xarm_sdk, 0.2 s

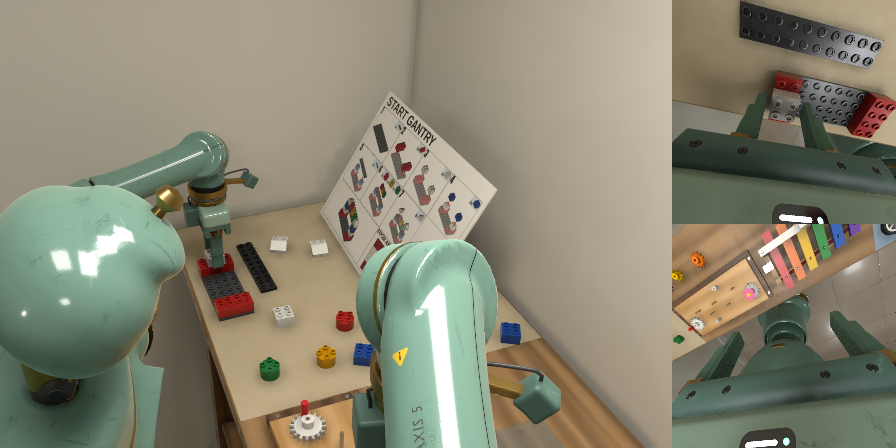R 403 -83 319, 0 0 -100, 0 -100 0, 110. L 197 679 44, 0 1 -100, 28 -96 -1, 43. Base. Camera 304 -441 821, 9 84 -54, 99 -10 1
right.set_servo_cartesian([403.1, -83.2, 318.8, 180.0, 0.1, 0.0])
right.set_gripper_position(850)
left.set_servo_cartesian([196.6, 679.1, 44.2, -179.6, -0.2, 16.5])
left.set_gripper_position(335)
base.move(0.0, 0.0, 0.0)

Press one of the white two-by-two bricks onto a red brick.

right.set_servo_cartesian([403.0, -83.5, 318.9, 180.0, 0.1, 0.0])
left.set_servo_cartesian([196.9, 678.9, 44.2, -179.6, -0.1, 16.4])
